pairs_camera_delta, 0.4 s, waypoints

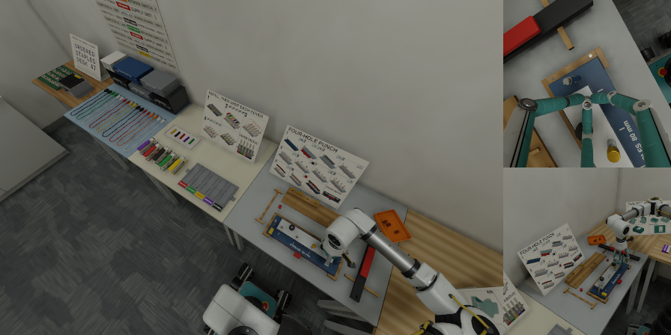R 342 392 901, 17 61 77, -98 5 17, 10, tips 0 -11 201, 10 6 201, -10 6 201. Base. Camera 1043, 0 -53 -85

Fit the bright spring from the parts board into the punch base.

position x=+3 y=+4 z=+1 rotation rx=+5.0 ry=-6.5 rz=+4.1 grip=-10 thumb thumb_x=+0 thumb_y=+0 thumb_z=-3 index index_x=+0 index_y=+0 index_z=-3 middle middle_x=+1 middle_y=-1 middle_z=-2 | base forward=+0 left=+0 turn_left=+0.0
